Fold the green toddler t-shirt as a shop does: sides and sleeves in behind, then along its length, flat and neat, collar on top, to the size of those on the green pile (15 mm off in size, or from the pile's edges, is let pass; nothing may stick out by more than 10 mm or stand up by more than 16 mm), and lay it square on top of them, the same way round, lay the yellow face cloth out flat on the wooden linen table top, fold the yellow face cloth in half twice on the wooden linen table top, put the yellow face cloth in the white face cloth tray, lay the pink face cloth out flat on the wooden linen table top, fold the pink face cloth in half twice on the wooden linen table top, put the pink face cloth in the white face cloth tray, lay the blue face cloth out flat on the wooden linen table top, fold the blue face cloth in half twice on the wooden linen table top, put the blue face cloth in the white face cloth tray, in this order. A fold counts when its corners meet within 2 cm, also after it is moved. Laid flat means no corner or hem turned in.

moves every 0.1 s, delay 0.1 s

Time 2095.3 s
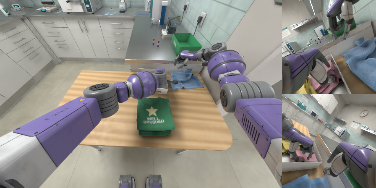C551 R556594388475594523430466563009t515530625i515563625m506544574r490540566e572556293 L532615378519592534496536407020t515478624i515429625m506456575r490460566e463561294 E500552

L502498499
L501498500
L502498499
L502498500
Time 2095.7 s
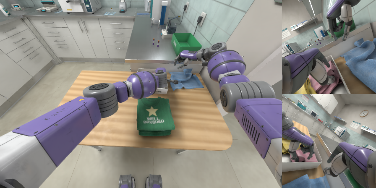C551 R556594388475594523430466563009t515530625i515563625m506544574r490540566e572556293 L533614378519592535495537407020t515478624i515429625m506456575r490460566e463561294 E500552

hold
L502499500500499499500
hold
L502499499500499500500
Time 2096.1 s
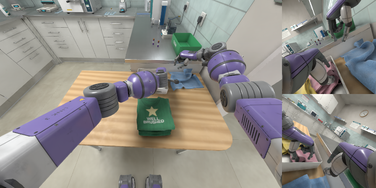C551 R556594388475594523430466563009t515530625i515563625m506544574r490540566e572556293 L533613378519592535496537407020t515478624i515429625m506456575r490460566e464561294 E500552

L502499500500499500500
L502499500500499500500
L501500500500498500500
L502500500
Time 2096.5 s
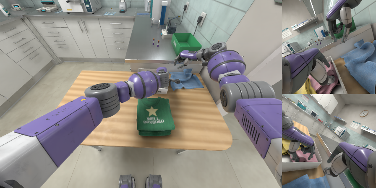C551 R556594388475594523430466563009t515530625i515563625m506544574r490540566e572556293 L534613378519592535497537407020t515478624i515429625m506456575r490460566e465561294 E500552

L502499499
L502499499500499500500
L502499500
L502500500500499500500
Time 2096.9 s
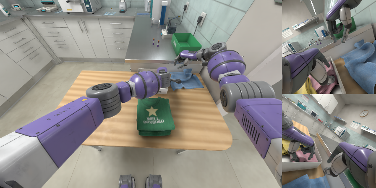C551 R556594388475594523430466563009t515530625i515563625m506544574r490540566e572556293 L534613378518592536498537407020t515478624i515429625m506456575r490460566e466561294 E500552

L502499500500499500500
hold
hold
hold
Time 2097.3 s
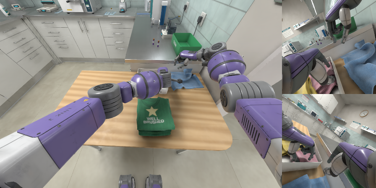C551 R556594388475594523430466563009t515530625i515563625m506544574r490540566e572556293 L535613378518592536500537407020t515478624i515429625m506456575r490460566e467561294 E500552

hold
L501500499
L501500498t501501501
L500500497
L499500498
L500500498t500499500
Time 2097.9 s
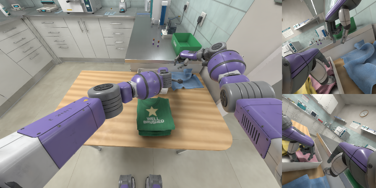C551 R556594388475594523430466563009t515530625i515563625m506544574r490540566e572556293 L535613377518592536500537407021t515478625i515429625m506456575r490460566e467561294 E500552

L500500498499499500500
L500500498
L500500498
L500500498
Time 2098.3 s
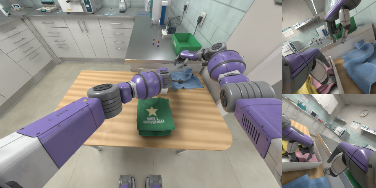C551 R556594388475594523430466563009t515530625i515563625m506544574r490540566e572556293 L535613376518592535500536407020t515478625i515429625m506456575r490460566e466561294 E500552

L500500498
L500500497
hold
L500500498
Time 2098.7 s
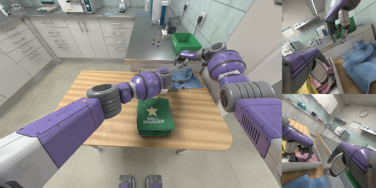C551 R556594388475594523430466563009t515530625i515563625m506544574r490540566e572556293 L535613375518592535500536407020t515478625i515429625m506456575r490460566e465561294 E500552

L501500498
L501500497
hold
L500501498
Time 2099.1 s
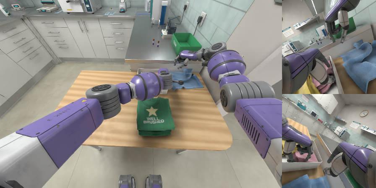C551 R556594388475594523430466563009t515530625i515563625m506544574r490540566e572556293 L536613374518592535500536407020t515478625i515429625m506456575r490460566e465562294 E500552

L499501498
L499501498
L500500498
L500500498
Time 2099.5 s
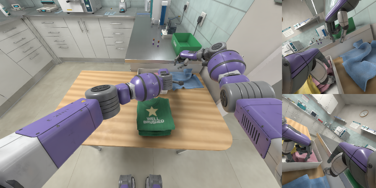C551 R556594388475594523430466563009t515530625i515563625m506544574r490540566e572556293 L535613373518592535500536407020t515478625i515429625m506456575r490460566e464562294 E500552

L500500498e498497502
hold
hold
hold
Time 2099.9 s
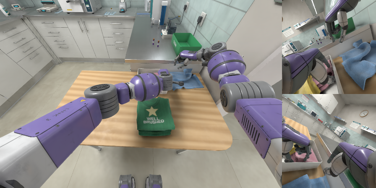C551 R556594388475594523430466563009t515530625i515563625m506544574r490540566e572556293 L535613373518592535500536407020t515478625i515429625m506456575r490460566e464562294 E500552

Rt500499500i500501500 L499495500
R499500499500501500500t500498500i500502500 L498490500t500498499
L497488499t500499499i500501500
R499501499499501500500 L497488499
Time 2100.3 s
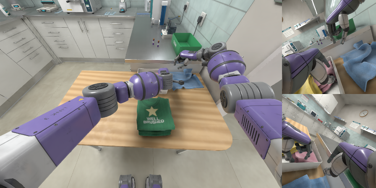C551 R556594387475594523431466563010t515529625i515564625m506544574r490540566e572557292 L535610373518592535500536407019t516477624i515429625m506456575r490460566e462561295 E500552

R500500499 L498488499t500499500m500500499r500500499
R499500499500501500500t500499500i499501500 L498488500r500500499
R500500499500502500500 L498488500t499500500
R499500499i499502500 L497488500500501501500t499499500i499501500r500500501
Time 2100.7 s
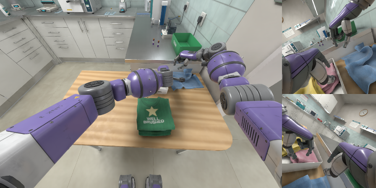C551 R556594387475594523431466564012t515528625i515565625m506544574r490540566e572558291 L534605372518592535500536407018t516476624i515430625m506456574r490460566e460560296 E500552

R498500498500502501500i500501500 L492490498499504501500i500501500r499500500
R496501497500502501500t500499500i500502500 L486494497499507501500i500501500m500500501r500500501
R496502496499503500500i500501500 L483495496499510501500m500501500r500500499
R495501496499503500500t500499500i500502500 L483495496499510501500m500500499e470493505
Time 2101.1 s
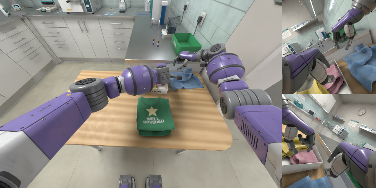C551 R555594386475594524434466567013t515527625i515567625m506544574r490540566e573561289 L530602371519592533494535407017t515475624i515431625m506456574r490460566e454558297 E500552

R495501496500503501500i500501500 L484495497499510501500m499500500r501500500
R495501496500503501500t500499500i500501500 L483495497498510501500m500500499r500500499
R495500496500503501500 L484495497498510501500m500500501r500500501
R495501496499503501500t501498500i500501500 L483494497499510501500m501500500r499500500
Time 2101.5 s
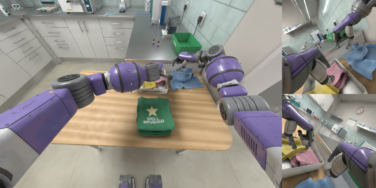C551 R553595385476594524437466570014t515526625i515568625m506544574r490540566e574566286 L523600370522593529480533408016t515475624i515431625m506457573r490460565e442556299 E500552

R496501496499503501500 L483495496499510501500t500499500i499501500m500500501r500500501
R496501497499503500500i500501500 L484495496498510501500i500501500
R495501496500503500500 L483495497498511501500m500500499r500500499
R494502496500503501500t500499500i500502500 L484495497499510501500m499500500r500500501
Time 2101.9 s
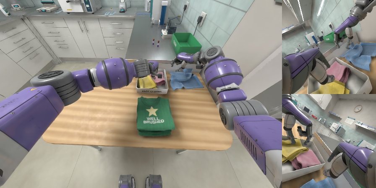C551 R551595383476594524441466573017t515524625i515568625m506544574r490540566e575570283 L516597368524594523464531412015t515474624i515432625m506457574r490460566e430551299 E500552

R491502494500504501500 L482496499501509501500i500501500r500500499
R487503493499505501500t500498500i500502500 L481497500502508501500t500499500m500500501r500500501e480488498
R484503492499506501500 L480499501502507502500r500500499
R483503492500506501500t500498500i500502500 L481497501503507502500m500500499
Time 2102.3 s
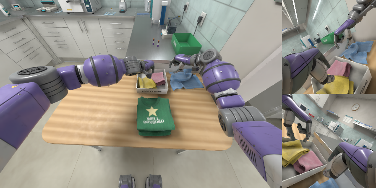C551 R547596381477594525445466577019t515523625i516570625m506544574r490540566e575573280 L509596368525594523455532417015t515474624i516432625m506457574r490460566e423548298 E500552

R483503492500506500500 L481498500503507501500m500499500r500500501
R483503492499506500500t500498500 L480498501503507501500i500501500r500499500
R482502492499507501500 L480498501503507502500t500499500i500502500m500500501r500500501
R483503492500506501500i500502500 L481498501503507502500i500501500r500500499
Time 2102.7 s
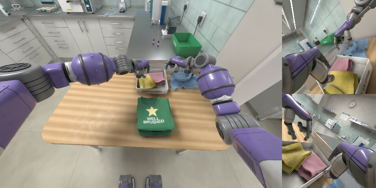C551 R539597377479594527454466582022t515521625i516572625m506544574r490540566e573579275 L500595368525594525445535424014t515473624i516433625m506456574r490459566e414543296 E500552

R484503492500506501500t500499500 L481498501503507501500m500500499
R484503492500506501500t500498500 L480499501503507501500m499500500r500501500
R483503492499506501500i499501500 L481498501503507502500i500501500m500500499r501500500
R484503492499506500500t500499500 L482498501502507502500t500499500m500500501r500500501
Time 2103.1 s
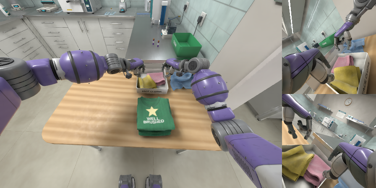C551 R532598374479594528462466586024t515520625i515574625m506544574r490540566e570584272 L493594368526593526437537431013t515473624i516433625m506456574r490460566e409538295 E500552

R487505494 L487498501501505501500
R491507497 L494499500501503500500m500500499r500500499
R494508499 L499501499m500500501r499500500
R494508498 L499501500501501499500i500501500m500500499r500500499
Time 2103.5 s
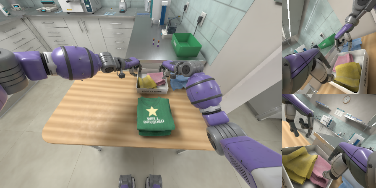C551 R528600372481594528464466587024t515519625i515574625m506544574r490540566e568586271 L489594369527593527434538436012t515472624i516434625m506456573r490460565e408533294 E500552

R494508498 L498500500501501499500
R494508498 L498500500500502499500
R494508498 L499500500500502499500t500499500m500500501r500500501
R494508498 Li500501500m500500501r500499500
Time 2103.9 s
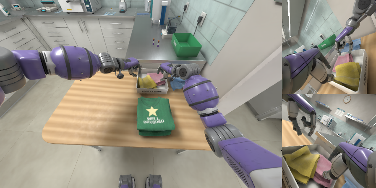C551 R526603371481594528464466587024t515519625i515574625m506544574r490540566e566587270 L489594369528592527433539437011t515472624i516435625m506457573r490460565e408532294 E500552

R494508498 L499500499501501500500m500500499r500500499
R494507498 L498500500501501500500m500500499r500500499
Lm500500501r500500501
L500500500i499500500
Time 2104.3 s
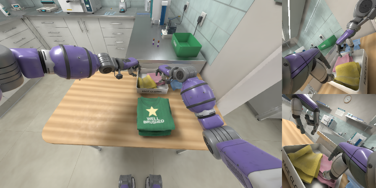C551 R524606371481594528464466587024t515519625i515574625m506544574r490540566e565589268 L488594369529592527432540438010t515471624i516435625m506457573r490460565e408530295 E500552

R500500500 Lr500500501
hold
R500500500500501500500t500498500i500502500 L502501499499501499500
R501500502498504499500t500497500i500503500 L510505496496503499500
R501499504496508499500t500498500i500502500 L510504498493503501500i500501500e539454516
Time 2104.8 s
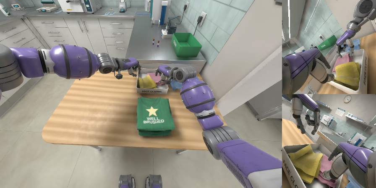C551 R524607371481594528465467588026t515519625i515575625m506544574r490540566e564589268 L489594368530592526432540439010t515471624i515435625m506457574r490460566e411526296 E500552

R502499506494510498500t500496500i500504500 L508502501492503502500t500499500e543455514
R502499506494511498500t500498500i500502500 L505501501492503502500e536471509
R501499506494511497500t500494500i500506500 L507505497491504502500e527487506
R501498506495511497500t500498500i500502500 L509504497491504502500t500501500i500501500e523494505
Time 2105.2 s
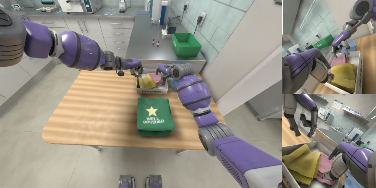C551 R524607372486596524475473593031t515515625i515579625m506544574r490540566e560588271 L492596368530594516429533438009t515470624i515436626m506457574r490460566e423514300 E500552

R502499506495510498500t500493500i500506500 L510506497491503502500t499500500e519502506
R502499505495510498500t500498500i500502500e497493512 L511506497491503501500e516504504
R502499505494510498500t500493500i500507500e502489514 L511506497491504501500t500499500e516506504
R502497506495510497500t500498500i500502500e502486515 L510504498491504501500t500501500i500501500e516506504
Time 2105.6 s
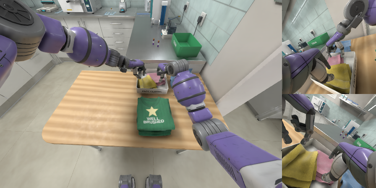C551 R525606375493598517491482598039t515510625i515584626m506544574r490540566e557585277 L497598366528596501424523439009t515470624i515437626m506457574r490460566e433514303 E500552

R502499506494510497500t500493500i500507500e497488514 L509506498492503502500t500499500e515508503
R502499506494511498500t500497500i500503500e496487514 L509506498493502501500t500501500
R501499506494511498500t500493500i500507500e497486515 L510506498494502501500t500498500
R501499505495509498500e499485514 L510506499495501500500
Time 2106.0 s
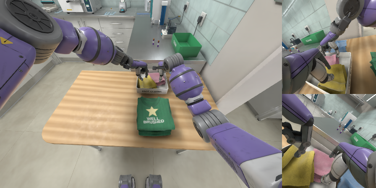C551 R526606377498599511503490599047t515504625i515590626m506544574r490540566e556581281 L500600364526596490421515440008t515470624i515437626m506457574r490460566e438517304 E500552

R502501505497506498500e499490510 L511507499495502500500
R502503505 L510507499495502500500
R501505504 L510507498495502501500
R501504503 L510506498495502501500t500501500i500501500
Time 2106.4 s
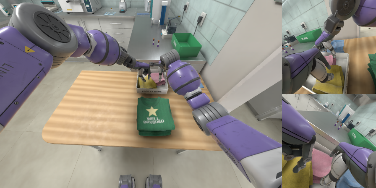C551 R527606378501600506512494599054t515500625i515594626m506544574r490540566e555577285 L504603364525595483419511442007t515469624i515437626m506457574r490460566e443521304 E500552

R501504503 L511506499495502501500t500499500
R501505504 L510507499494502501500
R501505504 L510507499494502500500t500496499i500505499m500500499r500500499
R501505503 L509507498495502500500t500499500i500501500m500499500r500501500
